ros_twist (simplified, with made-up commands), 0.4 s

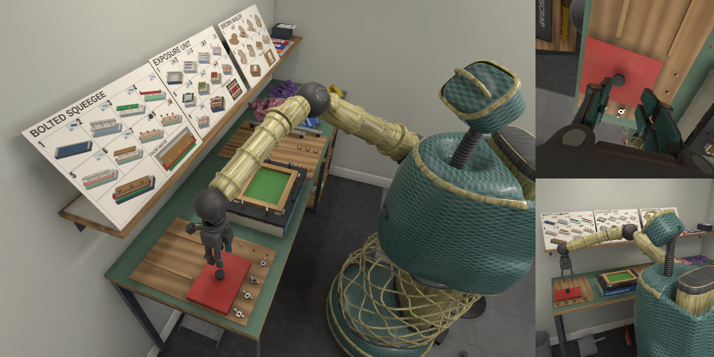R 777 255 151, -1 0 -100, -27 -96 1, 48. Camera 602 747 937, 5 -74 -68, -100 -8 2

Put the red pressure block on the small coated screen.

twist: {linear: {x: 0.014, y: 0.033, z: -0.097}, angular: {x: 0.00, y: 0.01, z: 0.00}}
gripper: {position: 0.048}
